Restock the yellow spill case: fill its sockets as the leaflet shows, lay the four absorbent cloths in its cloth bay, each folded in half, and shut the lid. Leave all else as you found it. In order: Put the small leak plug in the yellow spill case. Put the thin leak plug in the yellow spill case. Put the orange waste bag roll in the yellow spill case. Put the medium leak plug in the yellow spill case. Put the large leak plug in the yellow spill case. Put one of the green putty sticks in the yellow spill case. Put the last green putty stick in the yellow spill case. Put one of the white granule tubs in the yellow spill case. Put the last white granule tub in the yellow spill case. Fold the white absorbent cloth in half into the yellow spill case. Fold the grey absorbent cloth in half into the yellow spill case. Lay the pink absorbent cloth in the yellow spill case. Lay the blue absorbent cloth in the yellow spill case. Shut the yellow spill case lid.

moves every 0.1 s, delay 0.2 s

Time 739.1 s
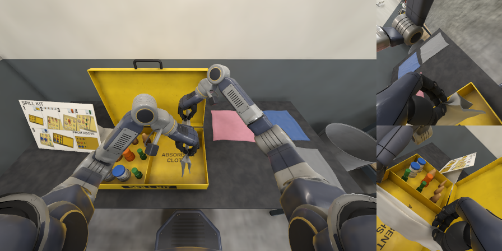C550 R501607357501600500400501499000t517543622i524560625m505557624r490543556l478542551e574588310 L500607311499600500400499500000t516458623i525442626m507443624r489457556l478459551e420605295 E500550

hold
hold
hold
hold
hold
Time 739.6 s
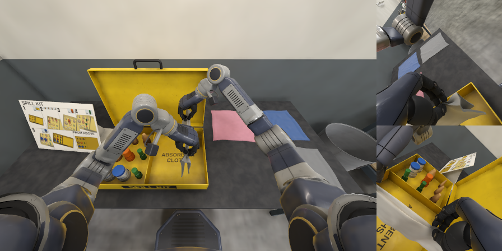C550 R501607357501600500400501499000t517543622i524560625m505557624r490543556l478542551e574588310 L500607311499600500400499500000t516458623i525442626m507443624r489457556l478459551e420605295 E500550

hold
hold
hold
hold
hold
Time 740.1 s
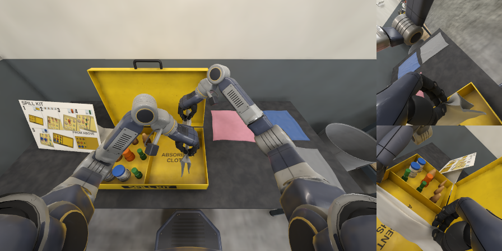C550 R501607357501600500400501499000t517543622i524560625m505557624r490543556l478542551e574588310 L500607311499600500400499500000t516458623i525442626m507443624r489457556l478459551e420605295 E500550

hold
R504504499 L504504499
R508509499 L508509499
R512514499 L512513499
R514516499 L515516499
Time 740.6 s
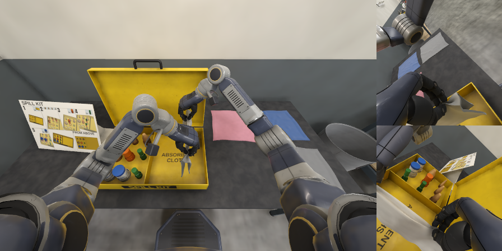C550 R503609357501600500400501499000t517543622i524560625m505557624r490543556l478542551e575590309 L501609312499600500400499500000t516458623i525442626m507443624r489457556l478459551e421606294 E500550

R515517499 L516517499
R514517499500501500500 L516517499
R514517499 L515517499501500499500
R514517499 L514517499
R513518499 L513517499
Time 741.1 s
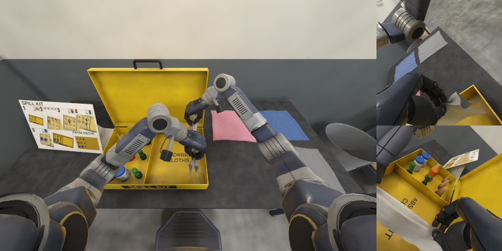C550 R510618357500600500400500500000t517543622i524560625m505557624r490543556l478542551e579596303 L509618312499600500400499500000t516458623i525442626m507443624r489457556l478459551e425610292 E500550

R511518499 L512518499
R507519499 L508519499500501499500
R501520499 L502520499
R494519499e498505497 L495518499
R489516499 L489517498500500499500i496516493
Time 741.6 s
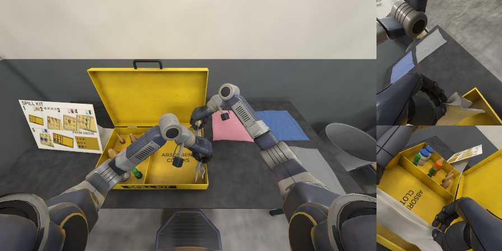C550 R515629357500600500400500500000t517543622i524560625m505557624r490543556l478542551e580601299 L515628312500600500400500501000t516458623i525442626m507443624r489457556l478459551e427615288 E500550

R484513499501500498500 L484514499500500498500e489509478
R480510498501500497500 L481511499500500497500e488509476
R479509499500501497500 L479509499500500497500e490510474
R478509499500500497500 L478509499500500497500e492510473
R479510499501500497500t502524488 L479510499500500497500e495509473
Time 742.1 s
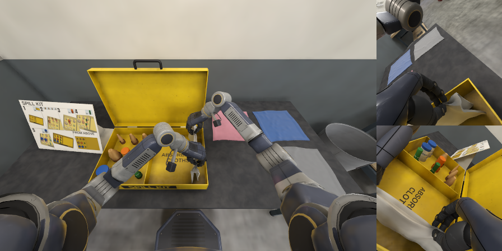C550 R508637357503600500400503500000t517543622i524560625m505557624r490543556l478542551e576602301 L508637312504600500400504501000t516457623i524442626m507443624r489457556l478459551e423620275 E500550

R480511499501500497500 L480512499500500497500e497509473
R481512499500500497500 L480513499500500497500e499508474
R481513499500500497500 L481513499500500498500
R481513499501500497500 L481513499500500498500
R481512498501500497500 L481513498500500497500
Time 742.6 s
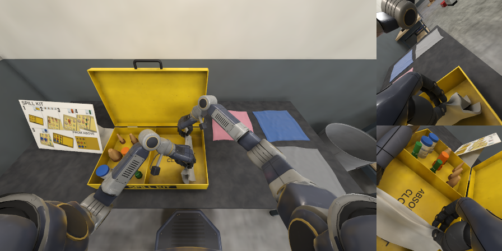C550 R498643357509600500400509500000t517543622i524560625m505556624r490543556l478542551e569601304 L498642312510600500400510500000t516457623i524442626m507443625r489457556l478459551e422625262 E500550

R482512499500500497500 L481513498500500497500
R482513499500500498500 L481513499500500498500
R481513499501500498500 L481514499500500498500
R482513499501500498500 L482514499500500498500
R482513499500500498500 L482514498500500498500
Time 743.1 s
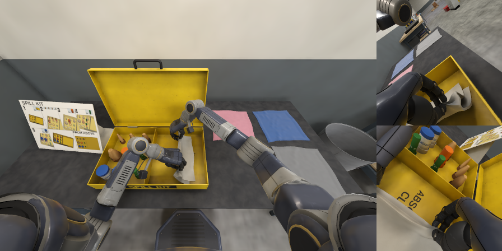C550 R487651357515599500401515500000t517543622i524560625m505556624r490543556l478542551e558599306 L487651312516599500401516500000t516457623i524442626m507443625r489457556l478459551e426628248 E500550

R482513499500500498500 L481513498e498499492
R482513499501500498500 L481513499500500498500
R482512499501500498500 L482513499
R487509499m501488494 L487510499500500499500
R492505499 L492506498
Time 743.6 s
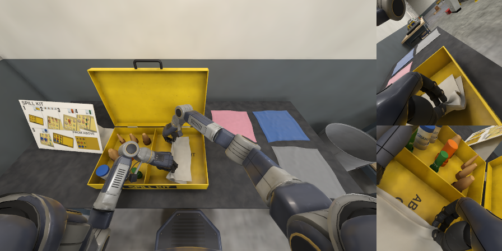C550 R476659357520598500402520500000t517543622i524559625m505556624r490543556l478542551e546597308 L476659312520598501402520500000t516457622i524441626m507443625r489457556l478459551e427628242 E500550

R497502499 L496503498
R500500499i497484494
Rm498487493
hold
R501499499500500499500 Lt503476488
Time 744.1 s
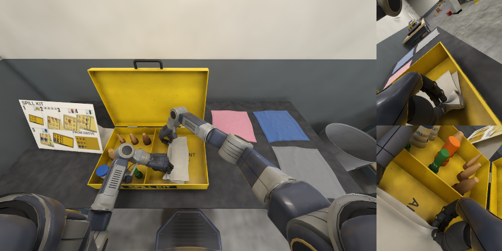C550 R473661357520598500402520500000t517543622i524559625m507556625r490543556l478542551e544597307 L473661312520598500402520500000t516457622i524441626m507443625r489457556l478459551e427628241 E500550

Rt501515493i498490496m501493496r500500502l500499501 Lt502485493i498510496m498508496r500501502l500500501
Rt499497499i500501499m502504499r500498506l500499503 Lt500503499i499499498m499497499r501504504l501501503
Rt498484502i500508500m501511501r500498505l501498507 Lt499516502i499491500m499490501r501502508l501502507
Rt498482502i500509500m500512501r500498507l501499505 Lt499518502i499490500m500489501r500501507
Rt498483502i500509500m500511501l500499502 Lt500518502i500491501m500491501r500500505
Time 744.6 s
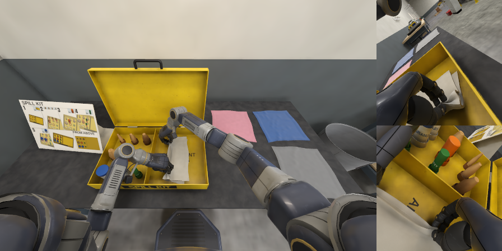C550 R473661357521598500402521500001t517542622i523560625m506557624r490542558l478541552e543596308 L473661312520598500402520500001t516458622i524441625m506442625r490458558l478459552e427628241 E500550

Rt500493500i500503500m500504500r500500504l500500502 Lt500507501i500497500m500497500l500500502
Rt500499500 Lt500501500r500500502
Rm500499500 Lr500500501l500500501
Rl500500501
hold
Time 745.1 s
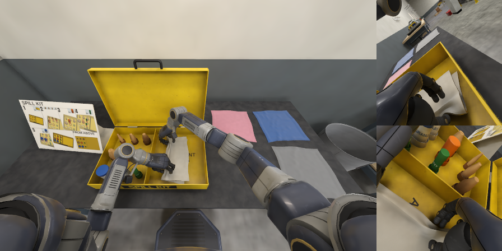C550 R473661357521598500402521500029t515525624i523568625m506569625r490540566l478540559e543596308 L473661312520598500402520500028t515475624i523431625m506431625r490460566l478461559e426628241 E500550

hold
hold
Rl501499501
L502500499
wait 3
R500491499t500491500i500509500m500509500 L499491498t500509500i500491500m500491500
R499482499t500489500i500511500m500511500 L498482498t500511500i500489500m500489500
R499474499500501501500m500509500e507492505 L499475499
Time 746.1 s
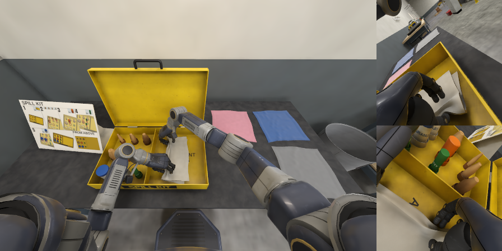C550 R473661357521598500402521500029t515525624i523568625m506569625r490540566l479539560e543596308 L473661312520598500402520500028t515475624i523431625m506431625r490460566l478461559e427628242 E500550

R501470498500501503500e511492507 L501470499500500502500i500496500
R505468498500500504500e515496504 L505468498500500504500
R509468499500500506500e517499502 L509468498500500506500
R512468499499500507500 L512468499500500507500
R512468499499500508500 L512469499500500507500
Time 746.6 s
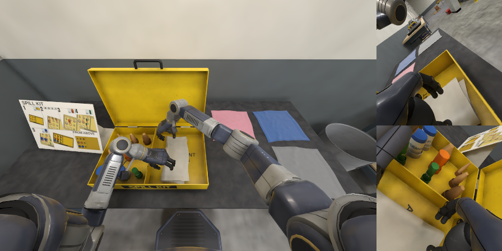C550 R474645357516599501401516500050t515514624i523579625m506579625r490540566l479539560e551594310 L474646312516599500401516500050t515486624i524421625m506420625r490460566l478461559e419625248 E500550

R512469499500500508500 L512469499500500507500
R512470499500500507500 L512470499500500507500
R509477499500500505500 L509477499500500505500
R506485499500500503500 L505485499500500503500
R503492499 L503492499
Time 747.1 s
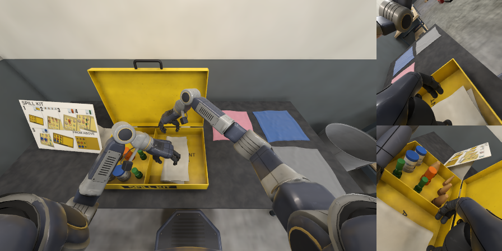C550 R479629357502600500400502501050t515514624i523579625m506579625r490540566l479539560e560595309 L479629312502600500400502500050t515486624i524421625m506420625r490460566l478461559e411618266 E500550

hold
L500500499500500500500
hold
hold
hold
L506508497500500503500
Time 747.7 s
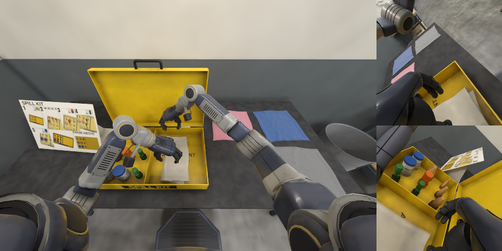C550 R480626357500600500400500501050t515514624i523579625m506579625r490540566l479539560e560594309 L480626312500600500400500500050t515486624i524421625m506420625r490460566l478461559e411617268 E500550

L512517495500500506500
L517524494500500508500e505501506
L519528494501500509500
L520530494501500510500
L520531493500500509500
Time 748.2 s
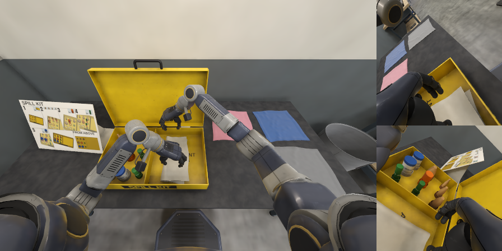C550 R480626357500600500400500500050t515514624i523579625m506579625r490540566l479539560e560594309 L486637310489599500401489500050t515486624i524421625m506420625r490460566l478461559e413618270 E500550

L517531494500500507500
L513532496501500506500
L507534497
L502534498500500501500
L500526499
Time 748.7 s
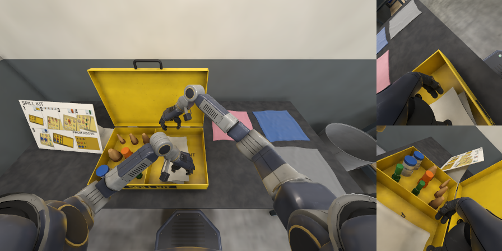C550 R480626357500600500400500501050t515514624i523579625m506579625r490540566l479539560e560594309 L493655308476597500403476500050t515486624i524421625m506420625r490460566l478461559e419621271 E500550

L500516499
L500508499
hold
hold
hold
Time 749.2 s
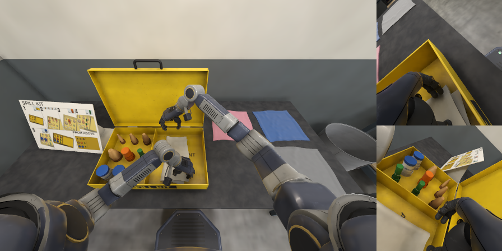C550 R480626357500600500400500500050t515514624i523579625m506579625r490540566l479539560e560594309 L493663308475597500403475500050t515486624i524421625m506420625r490460566l478461559e420622267 E500550

L500500499
L500502500
L500502500
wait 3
L500501499
hold
L499500498
L498500496
